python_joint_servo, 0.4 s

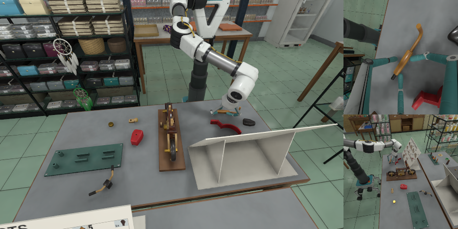R joints 76 13 -94 60 107 -91 59, 551 -38 809, -48 12 -87, 84 -21 -50, 45, tips 0 -18 199, 30 17 178, -30 17 178. Torso joints 395. Base. Camera 1154 -423 1411, -71 11 -69, 15 99 0
arm.servo_j([1.324, 0.233, -1.640, 1.042, 1.859, -1.592, 1.034])
arm.gripper.move(0.045)
arm.move_thumb(0.000, -0.018, 0.199)
arm.move_index(0.030, 0.017, 0.178)
arm.move_middle(-0.030, 0.017, 0.178)
torso.move(0.395)
base.move(0.000, 0.000, 0.000)

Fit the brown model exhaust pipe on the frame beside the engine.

arm.servo_j([1.323, 0.234, -1.640, 1.044, 1.860, -1.592, 1.035])
arm.gripper.move(0.037)
arm.move_thumb(0.000, -0.006, 0.198)
arm.move_index(0.030, 0.017, 0.179)
arm.move_middle(-0.030, 0.017, 0.179)
